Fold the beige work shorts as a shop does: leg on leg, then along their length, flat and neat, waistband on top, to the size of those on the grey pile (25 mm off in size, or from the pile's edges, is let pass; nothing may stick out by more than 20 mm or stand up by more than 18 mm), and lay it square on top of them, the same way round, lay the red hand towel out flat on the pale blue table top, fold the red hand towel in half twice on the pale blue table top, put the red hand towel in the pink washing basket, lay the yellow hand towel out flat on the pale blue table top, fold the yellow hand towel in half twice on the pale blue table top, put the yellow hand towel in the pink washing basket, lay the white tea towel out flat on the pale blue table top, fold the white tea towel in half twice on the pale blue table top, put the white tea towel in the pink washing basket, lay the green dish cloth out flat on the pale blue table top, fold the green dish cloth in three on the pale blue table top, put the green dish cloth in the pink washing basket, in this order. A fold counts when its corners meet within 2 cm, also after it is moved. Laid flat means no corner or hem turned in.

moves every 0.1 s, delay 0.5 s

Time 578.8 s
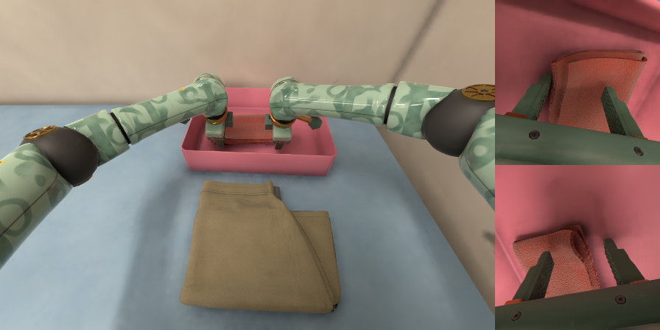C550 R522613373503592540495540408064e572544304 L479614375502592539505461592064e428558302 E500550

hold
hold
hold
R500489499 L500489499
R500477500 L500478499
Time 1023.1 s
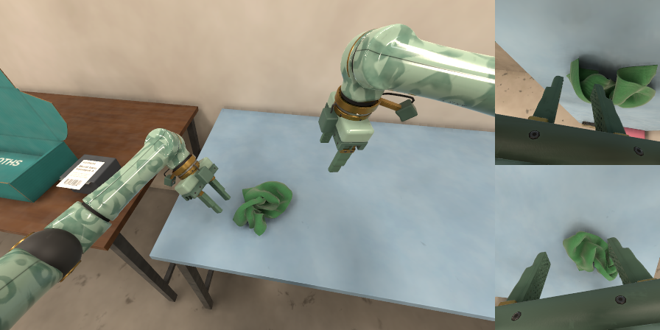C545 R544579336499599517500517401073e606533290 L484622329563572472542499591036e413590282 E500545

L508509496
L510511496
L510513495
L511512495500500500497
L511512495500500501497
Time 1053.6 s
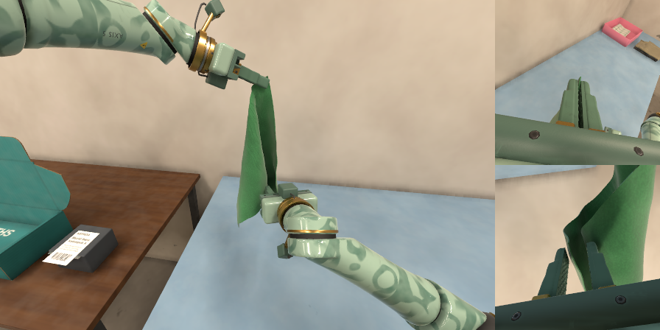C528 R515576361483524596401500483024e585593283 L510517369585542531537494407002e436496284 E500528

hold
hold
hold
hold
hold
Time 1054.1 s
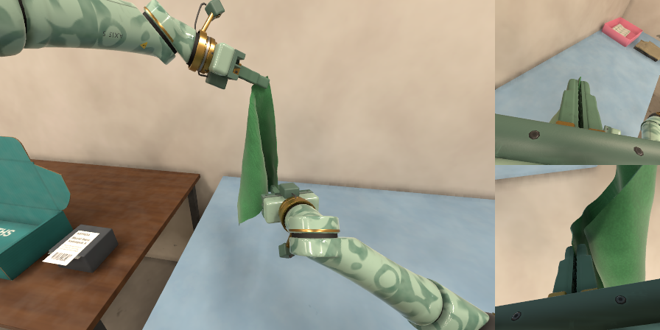C528 R516577361483524596401500483002e586593282 L510517369585542531537494407002e436496284 E500528

hold
hold
R502499501501500497500 L497500498e493501501
R505499502503499494500 L494501496e488500499
R507498503505498491500 L490502494501500501500e484499498
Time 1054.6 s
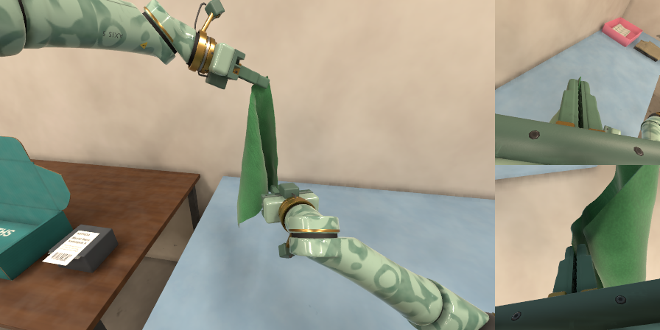C528 R516577361483524596401500483002e586593282 L510517369585542531537494407002e436496284 E500528

R509498503506497488500 L488503493e481499497
R510498503506497486500 L486504493501500501500e478500497
R509497502506497486500 L486505493502501501500e479501497
R508497502506497486500 L486507493e478503497
R508498501507497486500 L486507493501500501500e478504497
R508497500507497486500 L485508493501500501500e477505497
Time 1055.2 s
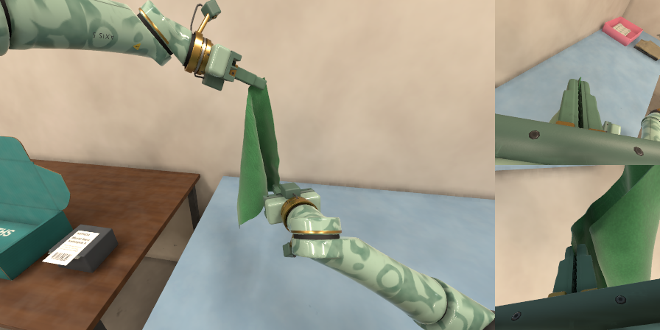C528 R518576362484521596402511481002e590590282 L507518367585542532537495407002e430495283 E500528

R507497499506497487500 L485508493502501501500e478506497
R506496499503497486500 L484509494503501501500e478507497
R506497498501497485500 L483511495503500502500e478509497
R506496497499498485500 L483512495504500502500e478509496
R507495496498498485500 L482514495505500502500e479508495
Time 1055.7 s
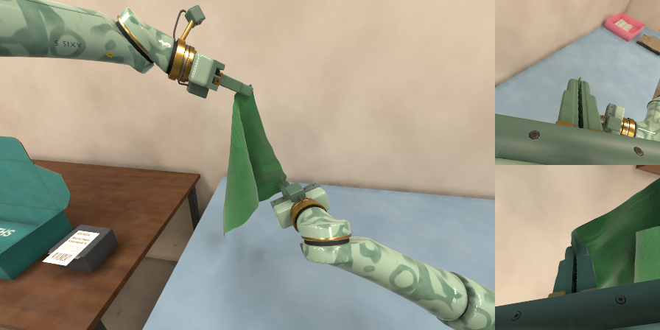C528 R523575363483514598410538479002e597585282 L499521364584543533537498407002e418497281 E500528

R506493496497498485500 L481515495505500503500e480507494
R506492495497498485500 L481516496505500503500
R505492495497498485500 L482517496505500503500
R504492495498498485500 L482518496505500502500
R503491496498498485500 L483518496505500503500
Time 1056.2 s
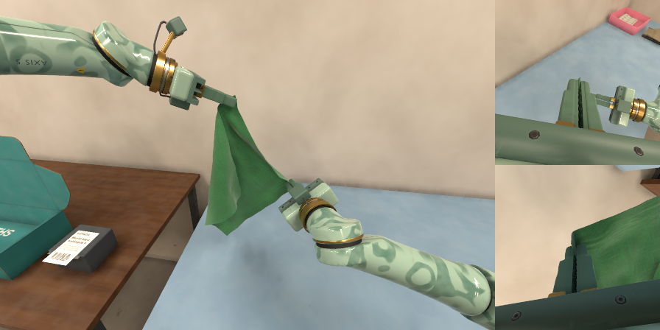C528 R526573362482515597424561477002e603578282 L490527361584542535536505407002e406501279 E500528

R502491496497498485500e501482506 L485519496504500503500
R501492496497499485500e499482507 L486519497504499503500
R501492497497499485500 L486519497505499503500
R500491497497499484500 L487519496505499503500
R500491497497500484500 L488520496505499504500
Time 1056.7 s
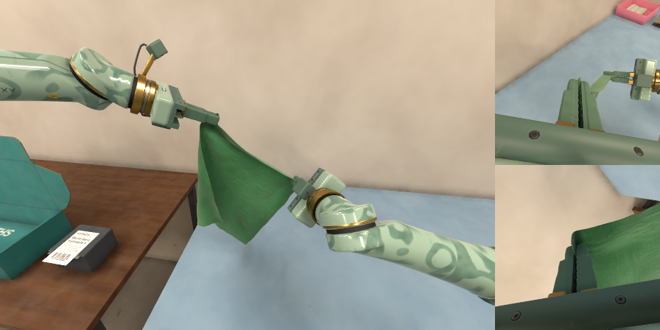C528 R529570360483524596445578471002e605570284 L481536359582542539536516408002e396506276 E500528

R499491497497500485500 L488521497505498504500
R499491497497500485500 L488521498505498504500
R499489498497500485500 L488522498505498504500
R498489498497500485500 L489522498505499503500
R499491498497500487500 L491519498504499503500
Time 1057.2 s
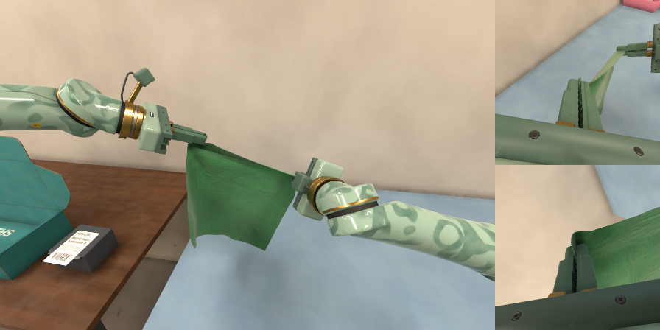C528 R529565359489533594469589466002e603562288 L474547358579543543536525410002e389511274 E500528

R499494499498500491500 L493513499503498503500
R501496500 L496507499502499502500
R502498499500501498500
hold
L497499500
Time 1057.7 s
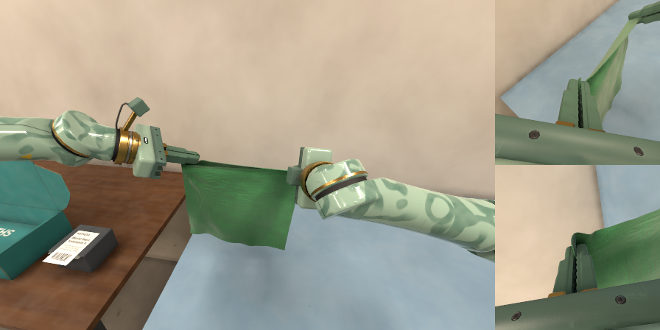C528 R527561357497539592495592460002e598555293 L469558356576542549536535413002e384517273 E500528

hold
hold
hold
hold
hold
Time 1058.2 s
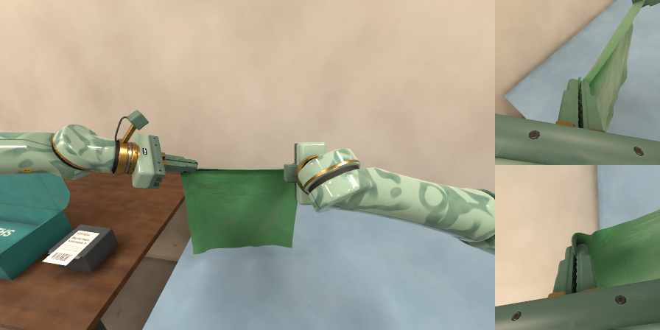C528 R527559357499541591501591459002e596554293 L468561356576542550535538415002e384518273 E500528

hold
hold
hold
hold
R501500501501501501500 L499499501500499501500
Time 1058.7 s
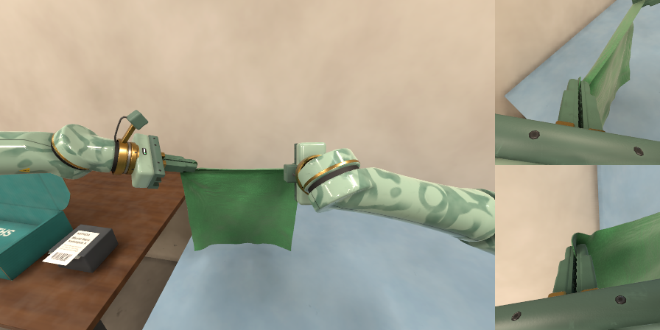C528 R527559357499541591501591459002e596554293 L468561356576542550535538415002e384518273 E500528

R501500502 L500500501500498501500
L500500501
R501499501500501501500
hold
hold
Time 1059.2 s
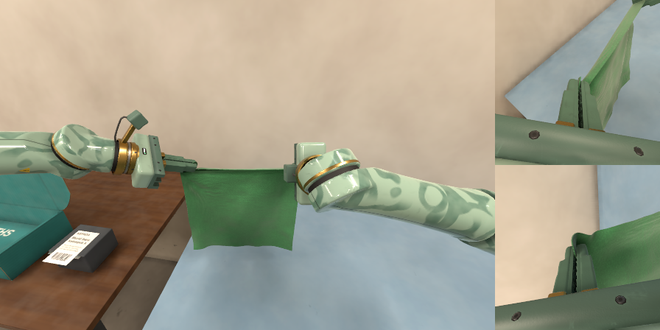C528 R527559357499541591501591459002e596554293 L468561356575542550536538415002e384518273 E500528

hold
B500499500
B500495499
B499489498
B498482497
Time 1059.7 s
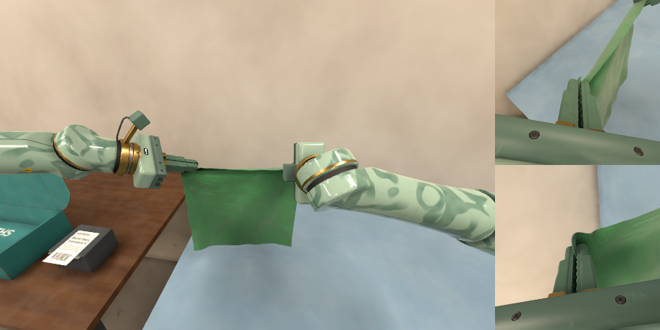C528 R527560358499541591499591459002e596554294 L468561357575543551537538415002e384517273 E500528

B497475496
B497469494
B497464493
B496459493
B495454492
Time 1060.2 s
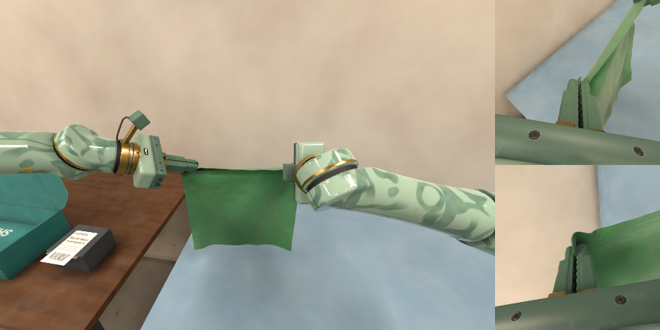C528 R527560357500541591499591459002e598554293 L468561357575542551537538415002e386517273 E500528

B495450491
B495446490
B494443490
B494441490
L500498499 B494439489
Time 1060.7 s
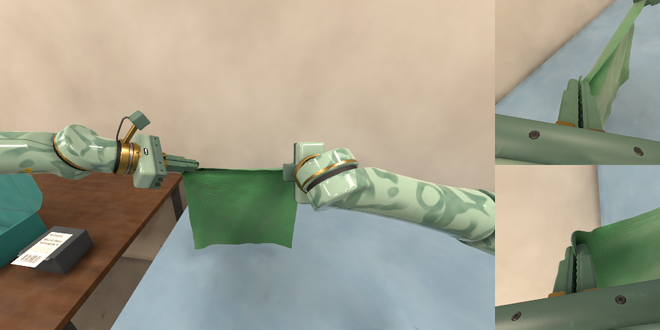C528 R527560357500541591499591459002e599554293 L468561357575543551537538415002e387517273 E500528

B493437488
B493436489
B494437489
B494437489
B494439489
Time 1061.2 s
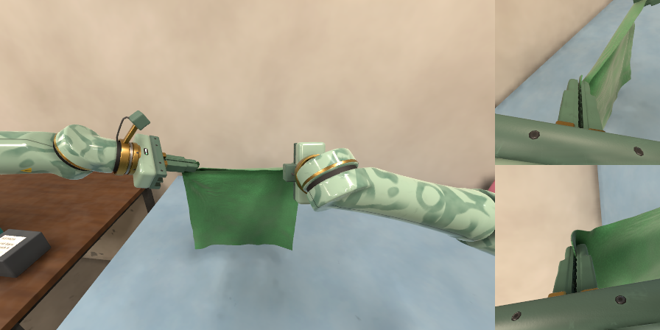C528 R527559358499541591499591459002e600554293 L468561357575543551537538415002e388517273 E500528

B494441489
B494444490
B494448491
B495452491
B496456492
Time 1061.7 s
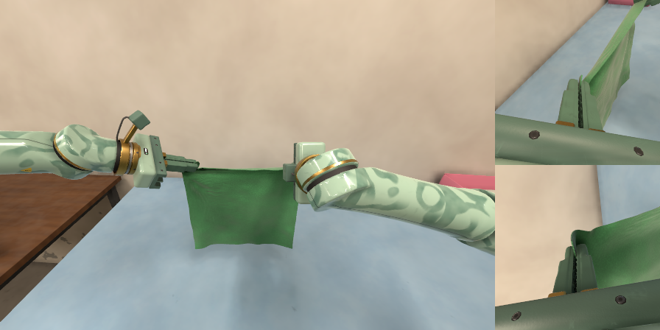C528 R527560358499541591499591459002e600554293 L468561357574543551537538415002e388517273 E500528

B496460493
B497466494
B497472495
B498478496
B498484497
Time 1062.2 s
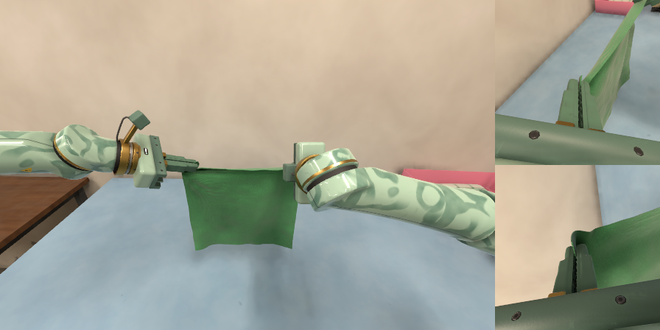C528 R527559358499541591499591459002e596554294 L468561357574543551537538415002e384517273 E500528

B499490498
hold
hold
hold
hold
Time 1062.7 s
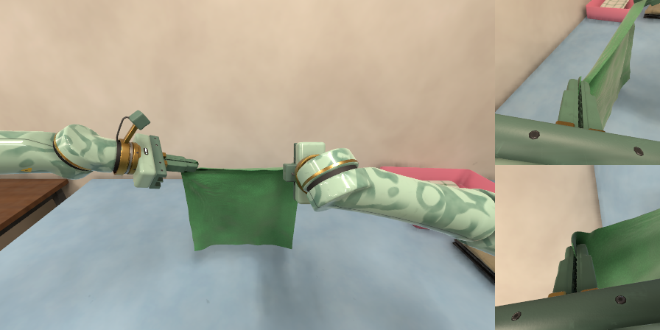C528 R527560358499541591499591459002e596554294 L468561357574543551537538415002e384517273 E500528

hold
hold
hold
R500499499500500500500 L500499499500500500500
E500503
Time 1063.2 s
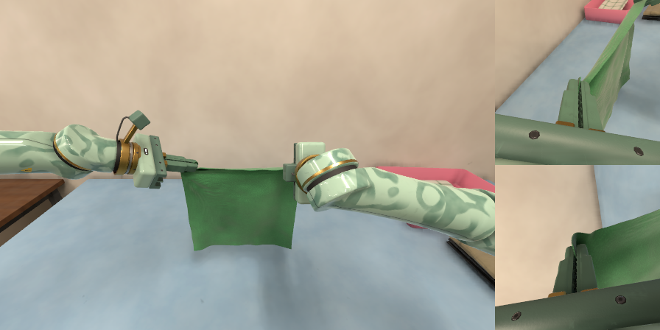C528 R527560358500541591499591459002e596554294 L468561357575543551537538415002e384517273 E500528

E500519
L499499500 E500542
E500557
E500552
R501500500
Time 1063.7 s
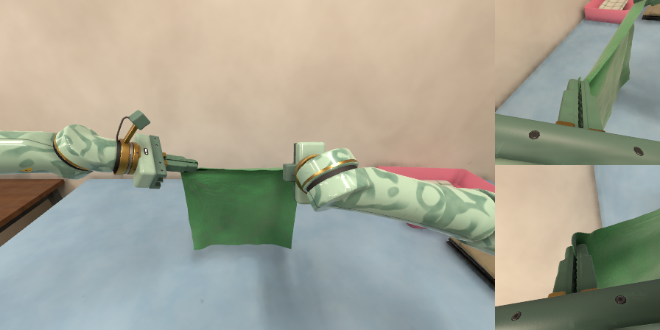C528 R527559357499541591500591459002e596554294 L469561356575542551537538415002e384517273 E500528

hold
hold
hold
hold
hold
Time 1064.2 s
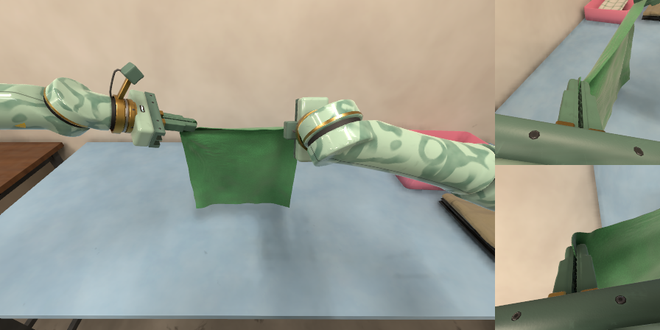C540 R527554359499541591500591459002e596549295 L468556358575542551537538415002e384513275 E500540

hold
R502500506 L501500507500498500500
R502501514501501500500 L503501515501495501500
R503504523502501500500 L505503524502492501500
R504507528503501500500 L505504530502489501500
R503508530 L504506532503488501500
R502509530502501500500 L502507532503488501500
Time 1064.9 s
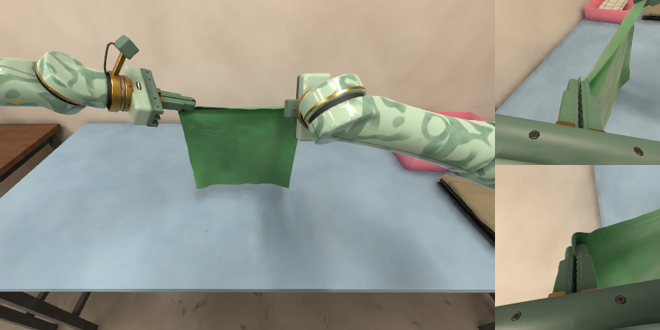C542 R527554359499541591500591459002e596548295 L468556359574542552537538415002e385512276 E500542

R501511532 L501510533502490501500
R501513533 L501512534502492502500
R501515528 L500514529502492502500
R501517520 L500516520501493502500
R500520503498500501500 L499519503500499501500
